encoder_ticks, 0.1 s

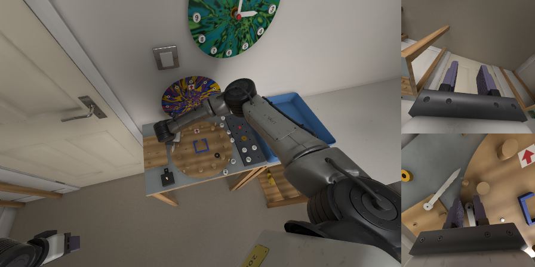R joints 76 29 -108 86 60 -74 117, 572 -197 22, 21 -28 -94, -75 -66 3, 23. L joints 91 61 -113 116 80 -70 37, 440 311 122, 0 0 -100, 34 94 0, 40. Torso joints 468. Base. Head -43 59. Camera 209 -46 693, 37 -35 -86, -69 -73 0
2918,2381,817,3029,2728,1201,3375,23,3082,2744,767,3369,2963,1251,2464,40,468,0,0,2048,1554,2725

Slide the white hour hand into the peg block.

2913,2378,816,3023,2726,1203,3375,23,3082,2744,767,3369,2963,1252,2464,40,468,0,0,2048,1553,2724
